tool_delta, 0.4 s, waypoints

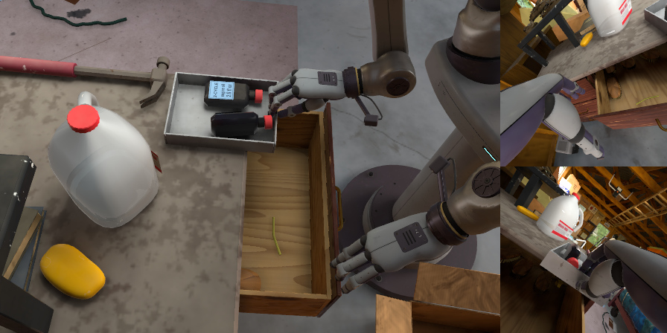R 111 792 588, -57 82 0, -82 -57 0, 10, tips 16 44 137, 24 71 138, 6 69 138, -11 31 88. L 251 736 240, 0 100 0, 95 0 32, 106, tips 17 12 136, 28 -115 137, 5 -116 138, -18 -116 134. Camera 1054, 5 87 49, 100 -6 0

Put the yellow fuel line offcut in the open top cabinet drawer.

R500500500500500500490t503522490i499487496m500488495r500498495 L500500500
